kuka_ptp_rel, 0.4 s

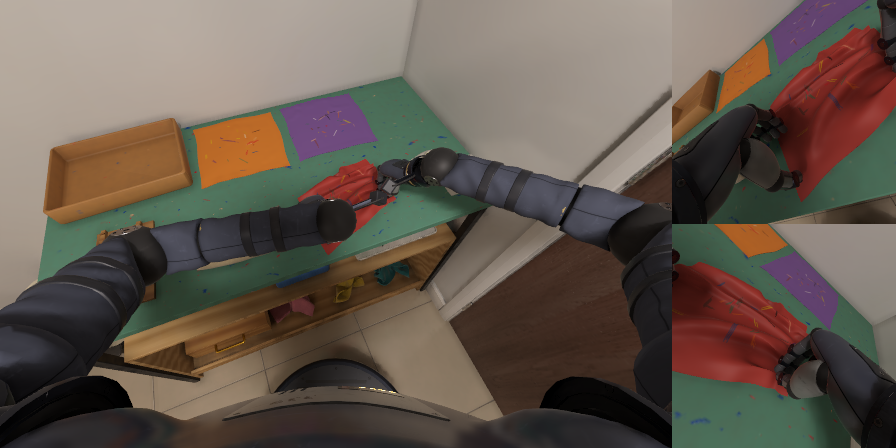R joints 59 39 -84 88 49 -41 33, 590 -128 795, -1 5 -100, 88 47 1, 0, tips 14 45 122, 21 53 125, 4 55 124, -12 50 121, -27 52 109. L joints 49 18 -82 102 13 -102 104, 483 36 805, 3 -1 -100, -88 -47 -2, 60, tips 15 -9 124, 21 -84 125, 4 -84 125, -12 -85 122, -28 -87 109. Torso joints 707. Base. Head 0 58. Camera 119 0 1404, 53 0 -85, 0 -100 0

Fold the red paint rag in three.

L: PTP_REL {A1 0.08, A2 0.12, A3 0.21, A4 -0.66, A5 0.06, A6 0.70, A7 -0.39}
L: GRIP(60.6)
